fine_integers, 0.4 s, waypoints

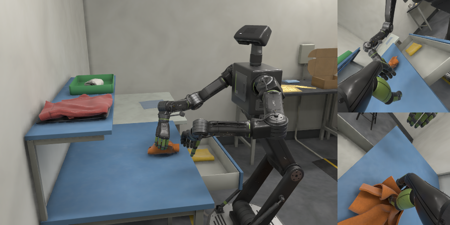R 542 35 875, 12 -20 -97, 8 98 -19, 8, tips 17 38 123, 21 61 125, 4 61 125, -13 57 121, -27 58 109. L 443 290 967, 13 -24 -96, 7 97 -24, 46, tips 15 -16 124, 21 -78 125, 4 -77 126, -13 -78 121, -28 -80 110. Base. Camera 725 1529 1574, -13 -94 -31, -99 15 -1
54167,3452,87527,1089,29931,-2920,804,1669,3804,12332,2132,6075,12494,415,6140,12472,-1266,5681,12146,-2740,5837,10899,44282,28978,96706,807,29756,-3631,4645,1498,-1615,12426,2115,-7774,12521,395,-7746,12564,-1282,-7788,12129,-2797,-7995,10959,0,0,0

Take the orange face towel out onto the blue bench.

54268,6670,85997,1042,29946,-2191,28,1739,5367,11689,2063,5213,12221,438,5644,12279,-1261,5627,12131,-2735,5833,10900,44273,28920,96740,782,29785,-3540,4565,1507,-1592,12426,2109,-7711,12523,400,-7660,12558,-1277,-7721,12133,-2790,-7935,10955,64,-1,-2
